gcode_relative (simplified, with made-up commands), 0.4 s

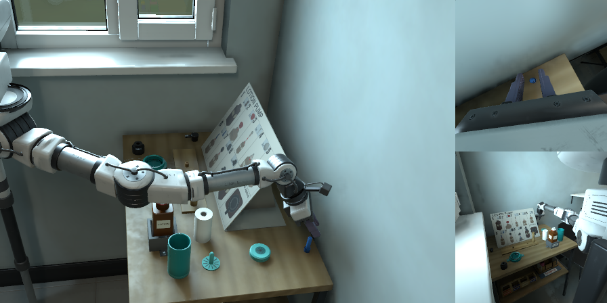R 1039 -146 100, 53 -10 -84, -16 -99 1, 30. Base. Camera 630 -1057 1034, 13 80 -59, 99 -10 8

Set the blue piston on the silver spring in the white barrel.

G91 G1 X2.3 Y1.7 Z-2.3
